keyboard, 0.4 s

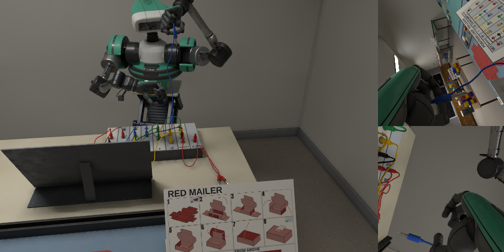R -117 613 1338, 67 44 -60, 67 -1 74, 18, tips 17 24 106, 17 70 108, 7 44 74, -10 40 66, -22 39 60. L -51 299 1301, 34 44 -83, 92 1 38, 2, tips 17 -34 106, 18 -57 108, 6 -45 63, -10 -43 56, -22 -42 51. Base. Camera 924, 0 48 88, 100 0 0

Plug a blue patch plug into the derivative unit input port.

L> x2
